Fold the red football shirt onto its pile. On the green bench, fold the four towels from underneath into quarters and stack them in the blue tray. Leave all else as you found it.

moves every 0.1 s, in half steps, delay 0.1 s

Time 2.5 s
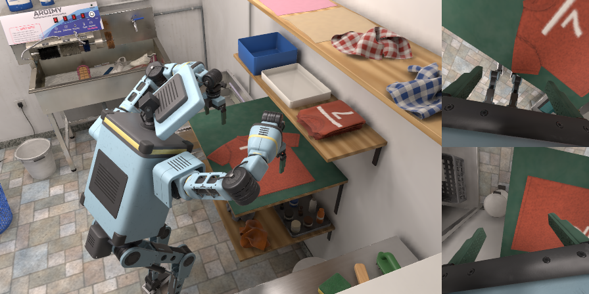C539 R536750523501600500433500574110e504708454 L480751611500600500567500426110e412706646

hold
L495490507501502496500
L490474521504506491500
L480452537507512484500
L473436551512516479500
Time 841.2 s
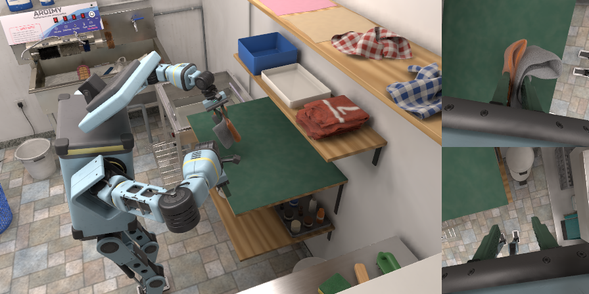C539 R490751491525597508530500405056e461685412 L491751606538590479410532471021e401706651

hold
hold
hold
R501488506501498496497 L502488502502500498500
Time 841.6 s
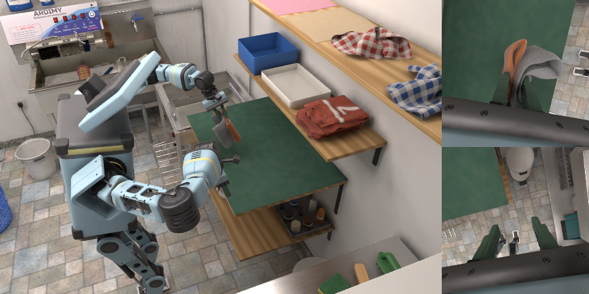C539 R490751491525597508530500405056e461685412 L491751606538590479410532471021e401706651

R501472512500494490492 L504474501503500493500
R502454518498490484500 L505456503504500489500e493478504
R503444524500486480494 L507448503503500487497
R502440528501486479500 L509442502505500485497
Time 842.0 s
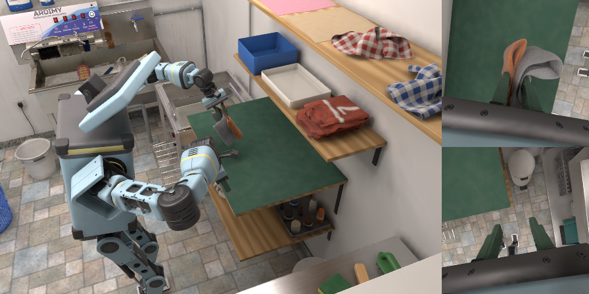C539 R491746493531595509534497406048e461683413 L492746606542588481411537472021e400704652

R502438526500486480494 L509440502505500485497
R504438526499486478500e493468516 L509440502505500485497
R504440528501486477494e490466512 L509440504505500485497
R501440531501486479500 L509440502504500483497
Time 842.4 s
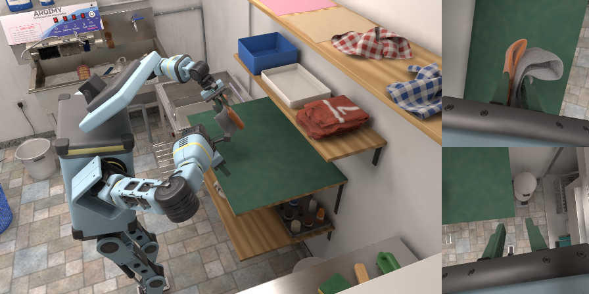C539 R492733499545589513543491410036e460677415 L494734607552584484416547474021e399700652

R497446531502486481500 L506444501505500485497
R494448538508486482500 L504438501506500482497
R491454543515486484500 L498440500507500484497
R488458546518486488500 L496440499505500485497e486478503
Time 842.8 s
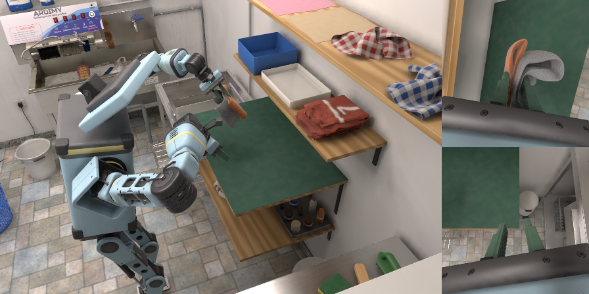C539 R491720506556580520550487415030e459672418 L495721607562578487422558476021e397696653

R486458548518486488497 L493440497504500483497
R485458551518486488500e498486509 L493442497504500483497
R486460548518486488500 L493440497505500485497
R486460548518486488500 L493442497507500484497
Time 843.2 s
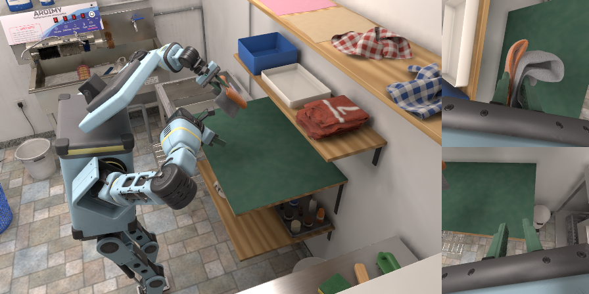C539 R489711516560571536558492419027e459669420 L494708607570570489429567478021e394692653

R484460549518486488500 L493440497507500484497
R484458549517484486500 L493440497505500485497
R484460547518486488497 L491440498504500483497
R484460547518486488500e503494514 L489444496504500483497e486484501
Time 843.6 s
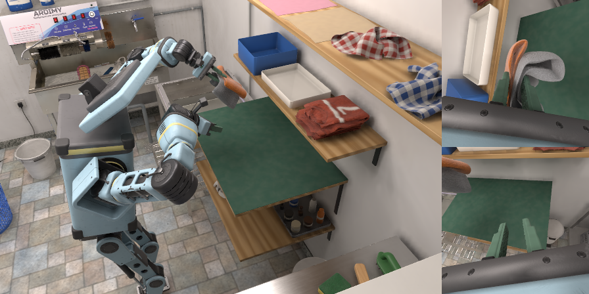C539 R486702527562559551566496425027e459668422 L493695606578563492437575480021e392689653

R484460549520486487500e503492514 L487444495505500485497e484478500
R484456549520486487500 L480446492505500485497
R482458547518486488500 L475450491505500485497
R482460547518486488500 L471454490505500487497
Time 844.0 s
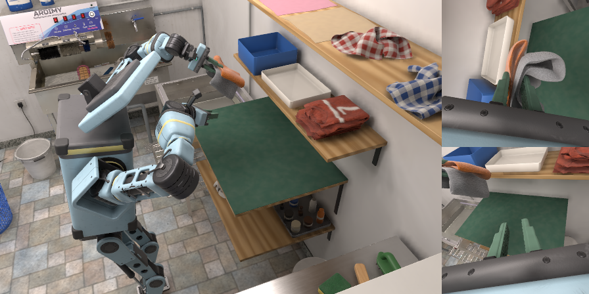C539 R482693537561546565573500432024e460667426 L489683605584553494446583483021e389685653

R484458547517486486497 L467452489505500487497
R484458547517486486500 L465454489505500487497
R481456545518484488500e509500521 L465452489505500485497
R481458545518484488500e510502524 L466452487503500485497
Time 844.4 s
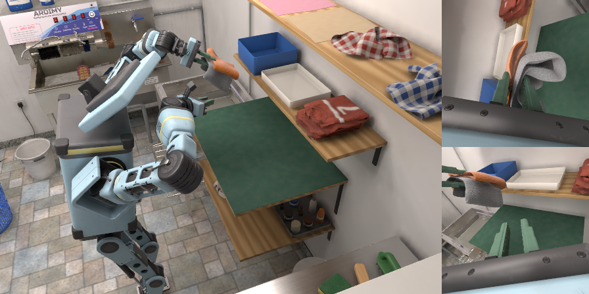C539 R479684548557531576580500440021e463667431 L483673603589545496454588486021e385683654

R483460543518486488500e512506526 L467456489503500487497
R486468536516490490500e512506524 L474464492504500489497
R492476526511492493500 L482474494502500491497
R495488513 L491488496501500496497
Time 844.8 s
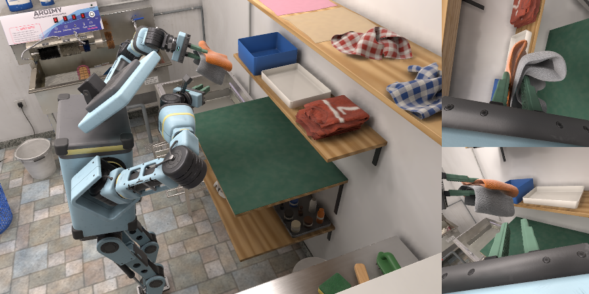C539 R475676557551516584585500448021e465668436 L476663601593537497463592488020e382681654

R498494502502498498500 L498494498502500498497
L500498500502500500497
hold
L500498500500500498497
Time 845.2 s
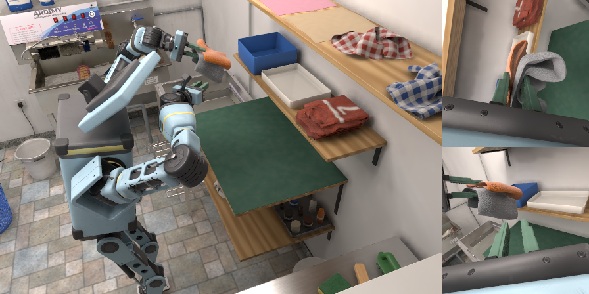C539 R475674559549513586587500450021e466668437 L474662600593536497464593489020e381680654

L500500500500500498497
L500500500500500498497
hold
R502500498 L500500500502500500497
L500500500502500500497
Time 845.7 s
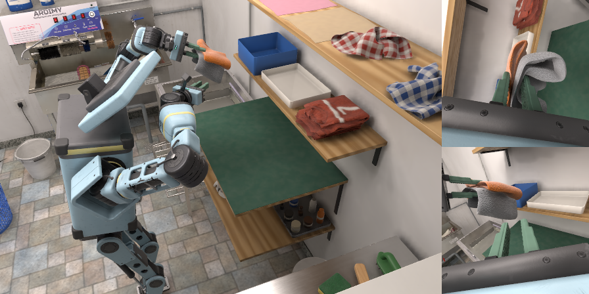C539 R475674558549513586587500450021e466668437 L474662600593536497464593488020e381680654

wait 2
L500498500500500498497
L500498500500500498497
hold
L500500500500500500497
L500500500500500500497
hold
L500498500502500498500 B501500500
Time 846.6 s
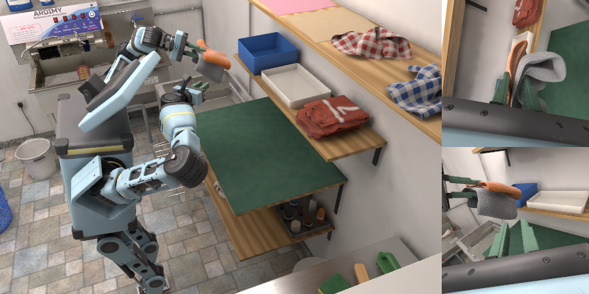C539 R475674558549513586587500450021e466668436 L475662600593536497464592488020e382680654

B503502500
L500500500500500498497 B504503500
L500502502500500500497 B504505500
L500500502500500500497 B505505500
